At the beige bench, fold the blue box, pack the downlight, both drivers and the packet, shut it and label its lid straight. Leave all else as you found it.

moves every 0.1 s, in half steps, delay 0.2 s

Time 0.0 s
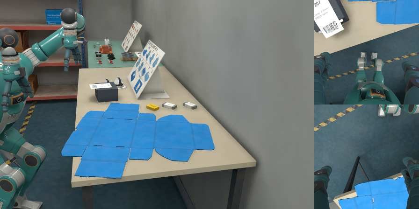C522 R371602503501600500514500599126t500425646i512574647m488574647e310564465 L399591596501600501485501401126t500575645i512426647m488426647e388554666

hold
B501499500
B504495501
B507490503
B511485504
B515481505
B518477506
B521473507
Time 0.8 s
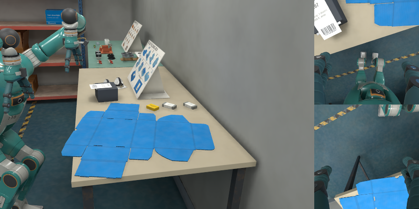C522 R375602499501600500513500599126t500425646i512574647m488574647e315564459 L402591592501600500486500401126t500575645i512426647m488426647e391554661

B523470508
B525467508
B527465509
B528464509
B528464509
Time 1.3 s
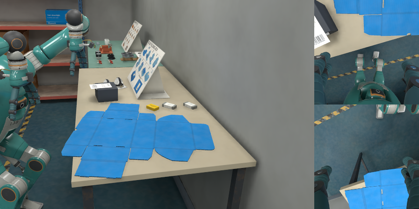C522 R388602484501600500510500599126t500425646i512574647m488574647e330564441 L412591577501600500489500401126t500575645i512426647m488426647e400554645

B528464509
B528464510
B527465509
B525467508
B524469508
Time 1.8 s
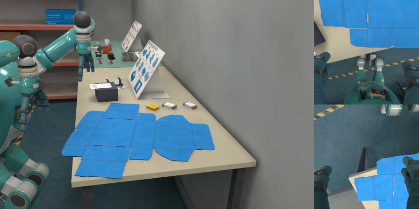C522 R406602463501600500507500600126t500425646i512574647m488574647e347564421 L427591558501600501493501400126t500575645i512426647m488426647e411554628

B521473508
B518476506
B515480505
B512484504
B509489503
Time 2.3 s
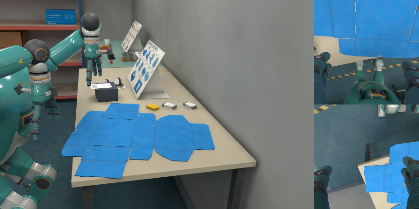C522 R418602452501600500504500600126t500425646i512574647m488574647e361564407 L436591547501600501495501400126t500575645i512426647m488426647e419554615

B505494502
hold
hold
hold
hold
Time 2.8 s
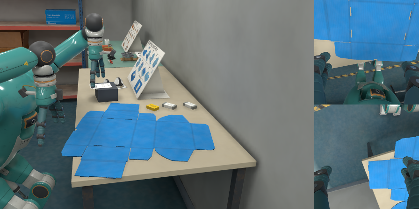C522 R421602448501600500503500600126t500425646i512574647m488574647e364564404 L439591543501600501496501400126t500575645i512426647m488426647e420554612

hold
hold
hold
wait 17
R503502500501502498500
R507504501501504496500
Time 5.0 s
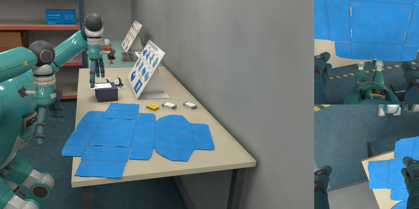C522 R421602448501600500503500600126t500425646i512574647m488574647e364564404 L439591543501600501496501400126t500575645i512426647m488426647e420554612

R513506503503508492500
R519508505503512490500
R525510504506516487500
R532512505508520483500
R538512507510522480500
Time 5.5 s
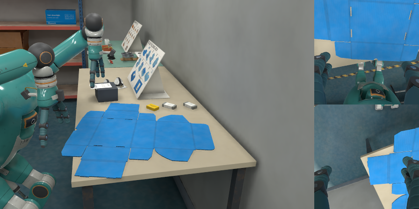C522 R426604449509600503512496599126t500425646i512574647m488574647e364566402 L439591544501600501496501400126t500575645i512426647m488426647e420554612

R543510511513524474500
R546510513517526472500
R550506517519528472500
R557502522523528470500
R559498529530528468500
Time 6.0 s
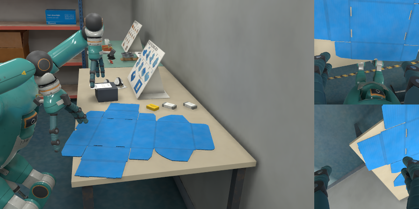C522 R438606452533594511533477592126t500425646i512574647m488574647e365573399 L439591543501600501496501400126t500575645i512426647m488426647e420554612

R557494534536528467500
R556484542542526467500e511546486
R553476549547522466500e516552487
R550464560553518465500e520556488
R545456566557512466500e523558490
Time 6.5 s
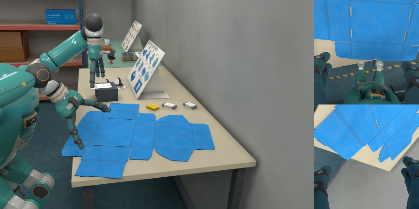C522 R455602463563571530540437567126t500425646i512574647m488574647e367584395 L439591543501600501496501400126t500575645i512426647m488426647e420554612

R536444574562506467500e528558494
R527436579566498468500e530556498
R517430582565488469500e533546503
R511432577558480469500e535542504
R512442563545478469500e535530510
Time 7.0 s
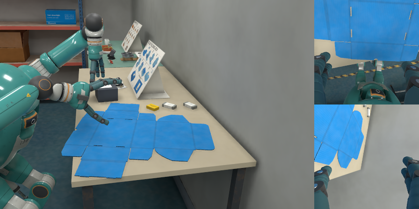C522 R464586483579525557518403517126t500425646i512574647m488574647e375597395 L439591544501600501496501400126t500575645i512426647m488426647e420554612

R517462546528478471500e531516509
R521476534512480471500e527502508
R522482527503482470500e527492511
R512478530500480464500e529492512
R492472542498470458500e530494513
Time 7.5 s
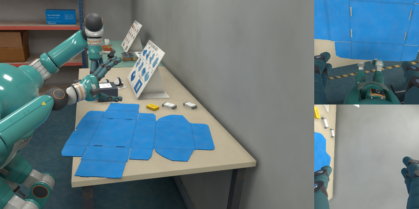C522 R468574496567489573489401495126t500425646i512574647m488574647e383600397 L439591543501600501496501400126t500575645i512426647m488426647e420554612

R466468557493460454500e535492517
R440470567490452454500e540490521
R420482569485446455500e541492522
R411498565477444459500e541486525
R410522556468444462500e542482528
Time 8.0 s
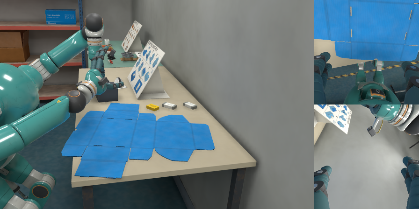C522 R456566512526475593452413490126t500425646i512574647m488574647e393598402 L439591543501600501496501400126t500575645i512426647m488426647e420554612

R414538544462448465500e539482528
R423558533453450469500e539480528
R437572519448456472500e535474530
R453578504443464473500e531470529
R472582491439470475500e529468531
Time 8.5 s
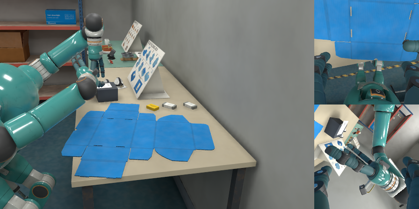C522 R431582523474518595430429494126t500425646i512574647m488574647e403593410 L439591543501600501496501400126t500575645i512426647m488426647e420554612

R490580477436478478500e530468533
R505572468438484479500e523470529
R517562460438490479500e522468530
R524552453440496479500e517470526
R531538451445500480500
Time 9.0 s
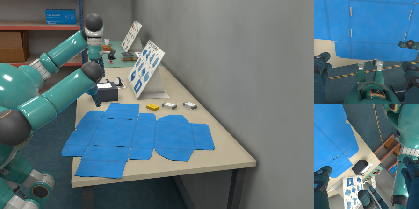C522 R431602516469568567417446516126t500425646i512574647m488574647e410585418 L439591543501600501496501400126t500575645i512426647m488426647e420554612

R535528449446504481500
R534518450451508482500
R533508452455510483500
R532500456460510483500
R529494459466510486500
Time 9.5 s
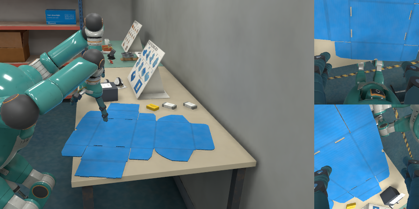C522 R441609500487596525412477542126t500425646i512574647m488574647e413577424 L439591543501600501496501400126t500575645i512426647m488426647e420554612

R526492464473510486500e506488515
R521492470476508489500
R514490478480508490500
R510492485486506492500
R506496489492504497500
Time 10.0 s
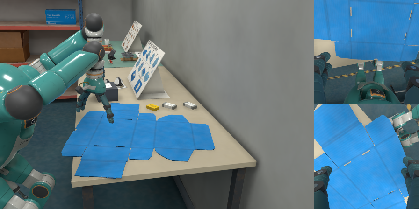C522 R447607492498600504414497552126t500425646i512574647m488574647e414572428 L439591543501600501496501400126t500575645i512426647m488426647e420554612

hold
hold
hold
hold
R511520519t500502500i500499500m500499500 L525518517500462497500t500498500i500502500m500502500
R521540534t500510500i500490500m500490500 L551538535498422496500t500490500i500510500m500510500
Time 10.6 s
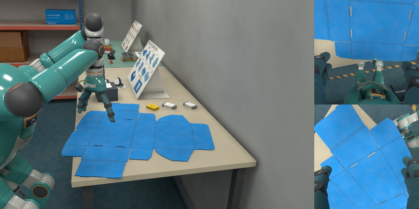C522 R448607491500600500415500553126t500425646i512574647m488574647e414572428 L439591544501600501499501400126t500575645i512426647m488426647e420554612

R527550544t500512500i500488500m500488500 L564548545495406496500t500488500i500512500m500512500
R527550544498500499500t500511500i500489500m500489500 L561544543495408496500t500489500i500511500m500511500e494512533
R525550543t500508499i500490499m500490499 L559544541494408498500t500492500i500511500m500511500e491508531
R523550539t500506500i500489500m500489500 L559544541491408498500t500494500i500511500m500511500
R520556533500498500500t500505500i500489500m500489500 L563544542490408500500t500495500i500511500m500511500
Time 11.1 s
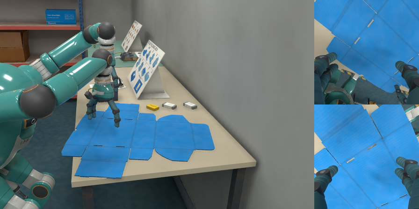C522 R454619501500600499415500553103t500439646i512559647m488559647e422576437 L454602554504600498570496428103t500561646i512441647m488441647e419557620

R515560527t500506500i500489500m500489500 L562544541492408501500t500494500i500511500m500511500
R508566516t500507500i500496500m500496500 L561544543492408504500t500493499i500511495m500511495
R502564507t500508500i500496500m500496500 L559544541491408505500t500492499i500511491m500511491
R500548503i500500499m500500499 L560544540489408507500t500492500i500513485m500513485e504514508
R500530500t500503500i500493500m500493500 L559544541491410508500t500491496i500511488m500511488
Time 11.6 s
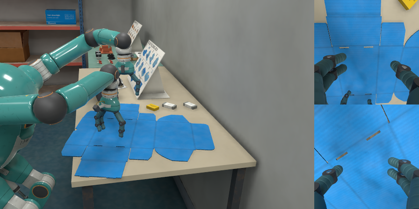C522 R458636507500600499415500553081t500449646i512547647m488547647e426584441 L471614565505600494600495508074t500551645i512460643m488460643e420563626

R498520499t500500499i500498500m500498500 L559544541493410509500t500491492i500504493m500504493
R498518499t500503499 L558548540493408512500t500491489i500502497m500502497
R500510500t500508500i500494500m500494500 L548554533493408512500t500489488i500501499m500501499
Rt500516499i500488499m500488499 L535562523496410512500t500490498i500505499m500505499
Rt500500501i500501500m500501500 L520572513499410514500t500502503i500501500m500501500e514520488
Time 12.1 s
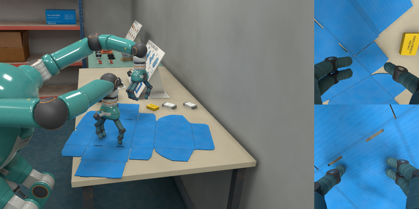C522 R458641507500600500415500552072t500454645i512543646m488543646e426587440 L486627576502599489558508581049t500536634i512470631m488470630e424569625

Rt500495500i500505500m500504500 L509574505499416514500t500501499e513514487
Ri500508501m500507501 L503554500501446508500t500499494e509516495
Rt500495500i500508501m500506501 L500528500500482503500t500497496i500501500m500501500e504512501
Rt500499500i500508501m500506501 L499518502t500494498i500505498m500505498e500506503
Rm500506501 L500514500t500501500i500501500m500501500
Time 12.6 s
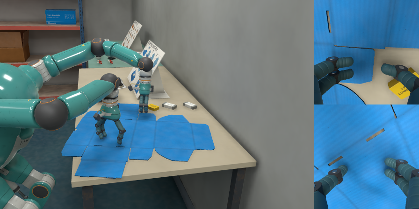C522 R458641507500600500415500553071t500454645i512542647m488543646e426587440 L489643578499599489503511599043t500532631i512471630m488471630e427574623

Ri500506500 L500508500t500500499i500498501m500498501
hold
L500500500
Ri500502500 Li500499500m500499500
Ri500498500
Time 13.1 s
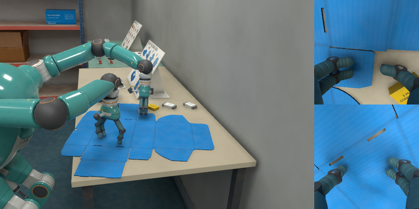C522 R458641507500600500415500553075t500454645i512549647m488544647e426587440 L489645578499599489504511599043t500531630i512471631m488471631e427575623

Ri500496500 L500502500
Rm500505500 L500506500
Ri500497500
hold
Ri500498500
hold
R500508500i500497500
R500514500 L499502492
R500520500 L498502480
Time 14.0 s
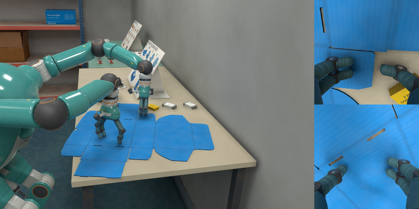C522 R458641507500600500415500553073t500455645i512546647m488544646e426587440 L488645578499599489504511599043t500531630i512471631m488471631e427575623

R500520500498500499500m500505501 L499504476
Ri500497500 L499504479
L500504487
Ri500496500m500506501 L500504490
Ri500496501
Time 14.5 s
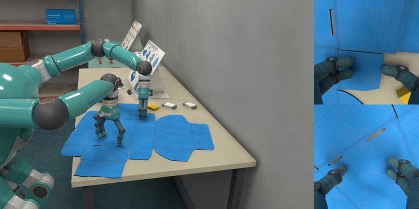C522 R458641507500600501415499552073t500454645i512545646m488544646e426587440 L488645574500599490503510599046t500534630i512471631m488471631e428575621

Lt500495500
R500520500i500496501 L499502494t500494499
R500524500m500506502 L501488493
R500526500 L502472491497500500500t500493499
R500528500i500495501m500507502 L501460486496500499500
L500458480t500491498
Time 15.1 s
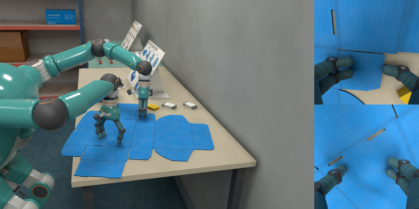C522 R458641508500600501415499552073t500454645i512545646m488544646e426587440 L488644573499599490504510599047t500535630i512471631m488471631e428574621

L500452464494502501500
R501528498 L500448449t500490497
Rt500501501 L499456430494500501500t500489497
Rm500508501 L497476419493500502500
L497504419t500493500
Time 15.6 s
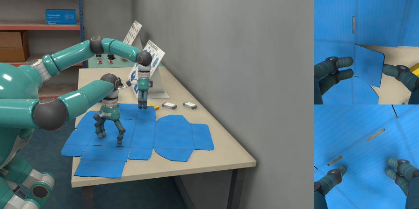C522 R458641508499600501415499552073t500454645i512544647m488543647e426588440 L488630567500599487504513599044t500532629i512471631m488471631e428569616

Rt500501500m500508501 L499526423496500502500t500499503
Rt500501500i500495501m500508501 L498546432t500503504
L500556439497500500500t500505504e512514461
Rm500508501 L500560449t500505503e514520466
L499560459t500505502
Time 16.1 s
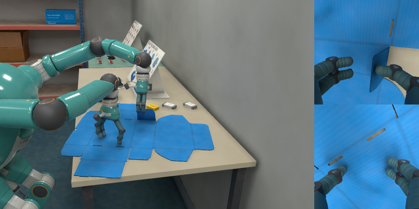C522 R458641507500600501415499552073t500455646i512545647m488544647e426588440 L487633546499599484504516599036t500524628i512470631m488470631e432571603

Ri500494501m500509501 L500540477t500505501
L499508494t500504500
L477466513t500503501
L451434530497500500500t500503501
L431442555t500502500
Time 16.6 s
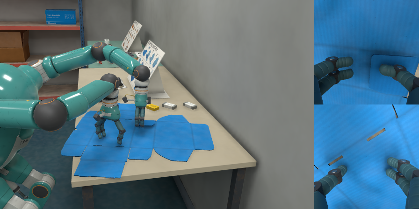C522 R458641507499600501415499552073t500455645i512546647m488544647e426588440 L484639540499599483504517599043t500531630i512470631m488470631e433572602

Ri500493500 L422474576496500502500t500500499
L422494586495500503500t500499499
Ri500493500 L424502588495500503500
Ri500493500 L425508589497502508500t500499500
Ri500493500 L426512592497502510500e435510589
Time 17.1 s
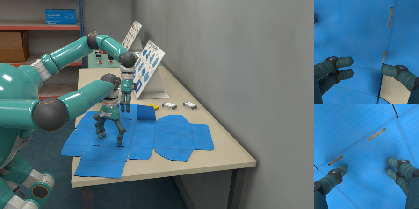C522 R458641507500600502415499552073t500455646i512545647m488544647e426588440 L463632559499598479504521598044t500532630i512470631m488470631e419565630

Rt500499500 L423522585500502513500e437514577
L419530571504504514500e446516559
L412542540515504517500
Rm500509500 L412550515522502517500
L446546501516502512500
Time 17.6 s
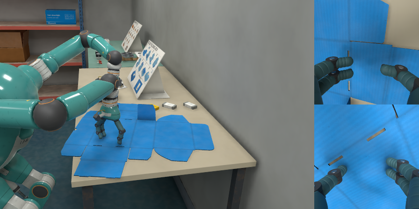C522 R458641507500600502415499552072t500455645i512543646m488544647e426588439 L443637579490598480504520598044t500531630i512470631m488470631e404568648

Ri500495501 L482534496
Ri500496501 L500518490
L502506484
Rm500509501 L502502481
L504502482
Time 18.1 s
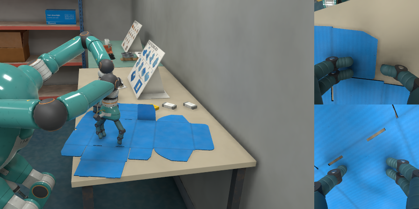C522 R458641507500600501415499552072t500455645i512543646m488544646e426588440 L432646578483598489504511599044t500531630i512470631m488470631e407569646

L503502490
Ri500497501 Lt500497500
hold
Rt500500501 Lt500495499
L504500495
Ri500498502 L503486492t500494499
Rm500509501 L503470490497500500500
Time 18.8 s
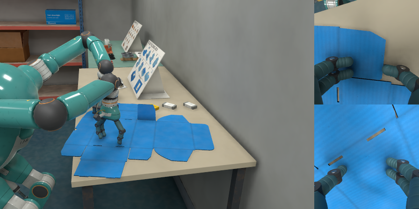C522 R458641507500600501415499552072t500455646i512543646m488544646e426587440 L432645576483598490504511599046t500534630i512470631m488470631e408569644

L503460487t500492498
L502458481497500500500
Rt500499500 L502452466496500499500t500490497e502478484
Ri500499501 L501448450494500501500e511478476
L502456433494502501500t500488497e524484466
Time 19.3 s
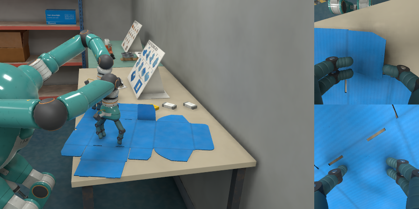C522 R458641507499600501415499552073t500455646i512543647m488546647e426587440 L432636573483598489503512599047t500535631i512470631m488470631e407565643

Rm500507501 L502474423494502501500t500489498e533490458
Ri500500501m500506501 L502502420492500501500t500492500e537492450
Ri500501501 L501526424t500498503e538496448
L500542432t500502504
L500548439t500503503
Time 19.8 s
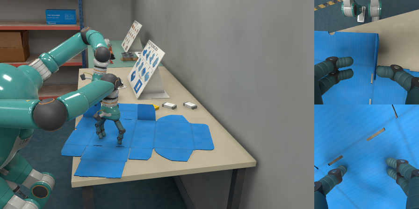C522 R458641507499600501415499552073t500455646i512543647m488546647e426588440 L431629554483597485504516599036t500523627i512470631m488470631e415561631

Rt500499499m500504500 L500556449t500504502
Ri500501500 L501560460t500505502
L500540477t500505501
Ri500502501m500503501 L507508495498500499500t500504501
Rt500499501 L533466510498500493500t500503501
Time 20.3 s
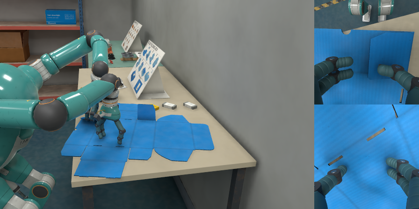C522 R458641507499600502415498552073t500455645i512543646m488547646e426588440 L431642542483597484504516599040t500528630i512470631m488470631e424565620

Rm500502501 L562436521499498489500
L579444542498498486500t500502500
Rm500501501 L584470561498498486500t500501499
Ri500503501 L583490578500498487500t500500499
L573500588501498488500e476512547
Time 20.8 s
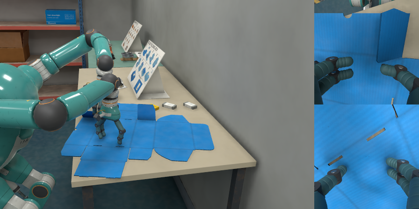C522 R458641507500600501415499552073t500455645i512543646m488546646e426588440 L444632548492598483504518598044t500532630i512470631m488470631e420563627

Rm500500501 L552508599502498491500t500499500e466512557
Ri500504501 L531510606e458516563
Rm500499501 L521516613
Rt500500501 L515516614
L514516615500500500500
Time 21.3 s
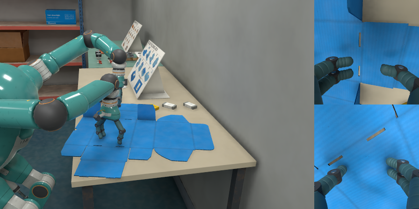C522 R458641507500600501415499552073t500454645i512543646m488546646e426588440 L459633577499598483504517598043t500531630i512470631m488470631e410568642

Ri500505502m500498501 L513520612501500498500
L510538597508500499500
L509554579513500500500
Rm500497501 L506550541510500500500e496506505
Ri500506501 L504534508
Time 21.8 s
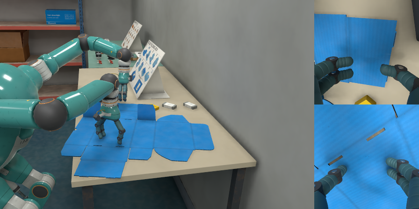C522 R458641508500600501415499552073t500454646i512543647m488546647e426587440 L461639603499599486504514599043t500531630i512470631m488470631e400575654

L501516488
Ri500507501m500496501 L502508481
L502502478
L502502478
Rm500495501
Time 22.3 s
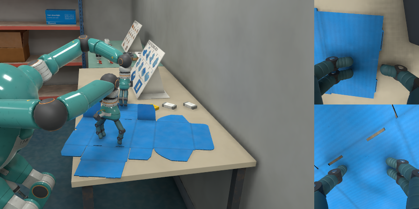C522 R458641508500600501415499552073t500454646i512543647m488546647e426588440 L461646604500599489504511599043t500531630i512470631m488470631e402575652

Rt500500499i500508501 Lt500497499
hold
Rm500495500 Lt500495499
Ri500509500m500494500 L502500494t500494499
L502484491494500501500t500493499
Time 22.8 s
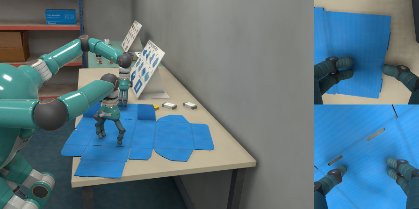C522 R458641508499600501415498552073t500454645i512543647m488546647e426588440 L461645603500599489504511599047t500535630i512470631m488470631e402575652

L503468490489500501500
Rt500501501i500510501m500493501 L503458487487500500500t500491498
L502456481487500500500t500490497
L501456476487502500500t500489497
Rm500492501 L502458471486502502500
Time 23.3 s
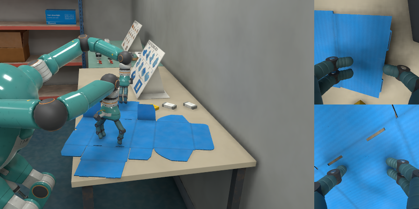C522 R458641508499600501415499552073t500454645i512543646m488546646e426588440 L461638602500599483503517598048t500535631i512470631m488470631e400574653

Ri500511501 L502460466484500500500t500488497
L501466463484500500500t500488497
L502478468489500501500
Ri500512501m500491501 L504492482493500502500
L504496514492500501500t500498502
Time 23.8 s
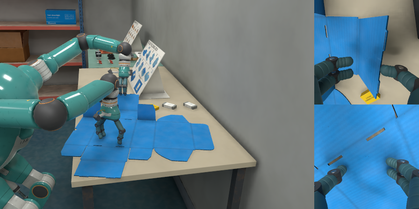C522 R458641508500600501415499552073t500454645i512543646m488546646e426588440 L461627595499596472503528596037t500525626i512470631m488470631e400573653

L505504545489500501500t500500502
Ri500512501m500490501 L504530559t500505502
L505558555t500507502e479512517
Rm500489500 L504572531
L502564507t500504501
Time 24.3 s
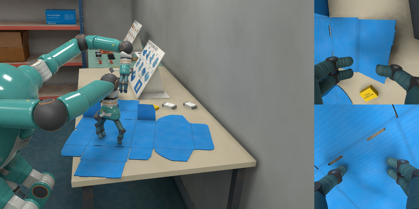C522 R458641508499600501415499552073t500455646i512544647m488546647e426588440 L461630604498594466503534594038t500525628i512470631m488470631e396576657

Ri500512500 L501542498t500502500
Rm500490500 L502514497
Ri500512500m500491500
Rm500492500
hold
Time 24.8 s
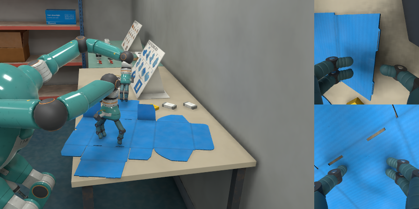C522 R458641507499600501415499552072t500455646i512544647m488543647e426588440 L461641606499594466503534594043t500531629i512470631m488470631e396577657

hold
L503502500
L504504501
hold
Ri500512500m500493500
hold
Rm500493501
Rm500494501 L502506494
L500512484
L498512468
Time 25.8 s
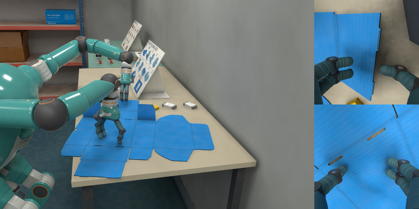C522 R458641508500600501415499552073t500455646i512546646m488543646e426588440 L462641606499594466503534594043t500531629i512470631m488470631e396577657

Ri500506500 L498506450
Rt500503500i500501501m500497501 L500488452
Rt500507499i500495500m500496500 L502464468
Ri500494500m500495500 L502444481496500499500
Rt500507500i500493500m500496500 L502432478489500501500
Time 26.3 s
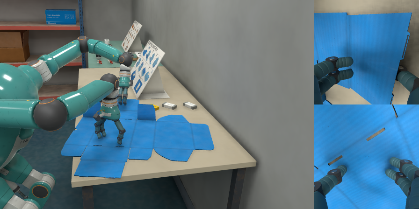C522 R458641508500600501415499552075t500455645i512550646m488543646e426588440 L461639595499594466503534594043t500531629i512470631m488470631e399576654

Ri500494501 L501428473486500502500
Rt500504501i500495501m500498501 L502428466487500500500
Rt500503500i500496501m500499501 L502430458489500501500e506478487
Rt500502500 L503436451490500503500
Rm500500501 L500442444492500501500
